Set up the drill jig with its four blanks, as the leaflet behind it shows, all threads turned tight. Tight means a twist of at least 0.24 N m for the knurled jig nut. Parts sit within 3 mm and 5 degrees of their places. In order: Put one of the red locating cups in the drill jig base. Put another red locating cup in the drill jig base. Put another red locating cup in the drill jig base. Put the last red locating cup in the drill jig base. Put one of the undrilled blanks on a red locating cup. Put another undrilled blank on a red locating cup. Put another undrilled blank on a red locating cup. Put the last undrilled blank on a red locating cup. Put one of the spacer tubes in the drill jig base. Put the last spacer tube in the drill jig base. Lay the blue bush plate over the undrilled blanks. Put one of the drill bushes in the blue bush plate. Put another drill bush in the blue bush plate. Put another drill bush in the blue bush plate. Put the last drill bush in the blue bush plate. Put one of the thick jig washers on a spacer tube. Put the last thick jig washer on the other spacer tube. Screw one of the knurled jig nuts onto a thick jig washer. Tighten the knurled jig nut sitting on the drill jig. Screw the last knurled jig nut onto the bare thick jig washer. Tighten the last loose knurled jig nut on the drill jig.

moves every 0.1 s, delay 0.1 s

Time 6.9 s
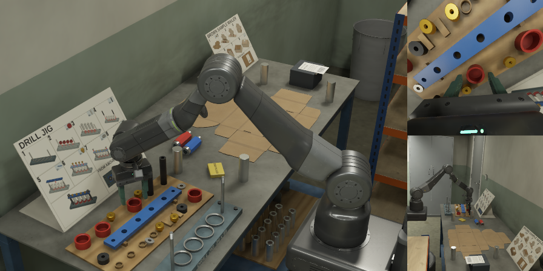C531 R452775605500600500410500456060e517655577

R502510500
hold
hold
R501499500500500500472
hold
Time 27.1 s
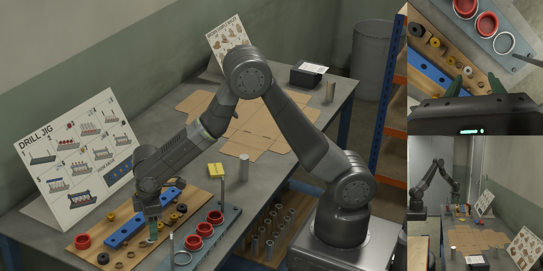C531 R466766561500600500527500404060e531638552

R436499504
R437499504
R440500504
R445501504
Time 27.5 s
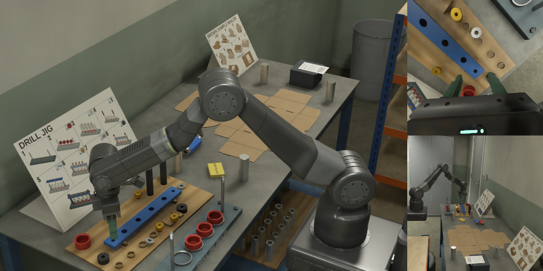C531 R439766562501600500527500404060e517653553

R455503503
R467504502
R481505501
R491506501
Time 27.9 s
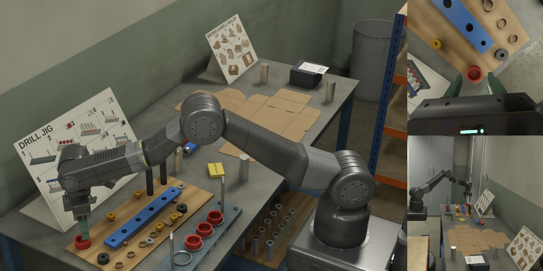C531 R421768563500600500527500404060e506670554

R498504501
R500501500
hold
hold
R502509501
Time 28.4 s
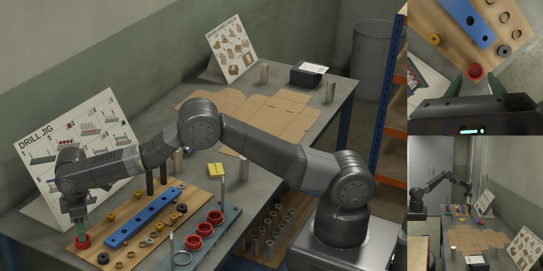C531 R420769563500600500527500404060e504673554

R502518501
R501521500
R501516500
R501509500
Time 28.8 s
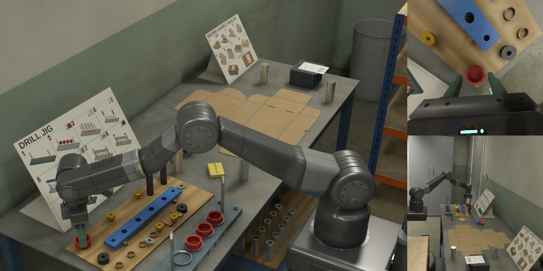C531 R420776563500600500527500404060e503676554

hold
hold
R501498500500500500472
hold
hold
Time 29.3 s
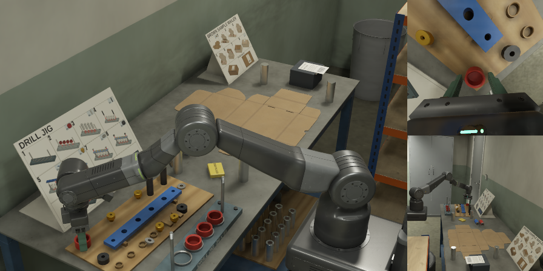C531 R420778563500600500527500404060e502678554

hold
hold
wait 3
R503488501
R508477502
